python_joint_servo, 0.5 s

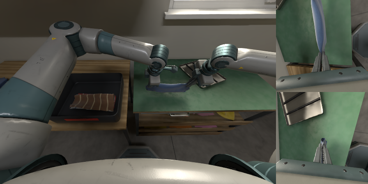R joints 98 66 -99 130 -105 79 -24, 535 -330 108, 31 0 -95, -95 -1 -31, 4. L joints 97 6 -97 111 77 -86 16, 534 -81 107, 31 0 -95, -95 -1 -31, 4. Torso joints 635. Base. Head 0 52. Camera 131 -3 552, 61 0 -79, 0 -100 0
right.servo_j([1.719, 1.144, -1.729, 2.275, -1.835, 1.384, -0.419])
right.gripper.move(0.004)
left.servo_j([1.696, 0.108, -1.687, 1.932, 1.340, -1.509, 0.282])
left.gripper.move(0.004)
torso.move(0.635)
base.move(0.000, 0.000, 0.000)
head.move(0.001, 0.908)

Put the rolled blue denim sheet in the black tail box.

right.servo_j([1.787, 1.086, -1.663, 2.303, -1.773, 1.450, -0.356])
right.gripper.move(0.000)
left.servo_j([1.773, 0.173, -1.636, 2.007, 1.387, -1.557, 0.286])
left.gripper.move(0.000)
head.move(0.004, 0.907)
